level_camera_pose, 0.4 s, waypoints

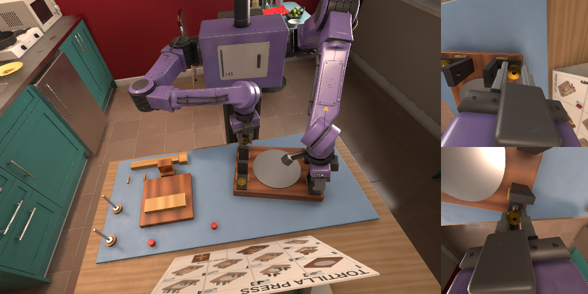R 38 606 547, 0 100 0, -97 0 -25, 27. L 259 610 356, 23 97 -6, -25 0 -97, 29. Base. Camera 709, -7 76 65, 100 9 0
R509651387500600500403500475027 L565652339523597494475500403029 B500500500

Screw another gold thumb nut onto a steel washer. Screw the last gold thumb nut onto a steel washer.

R509653387501600500403501475000 L565652339523597494475500403000
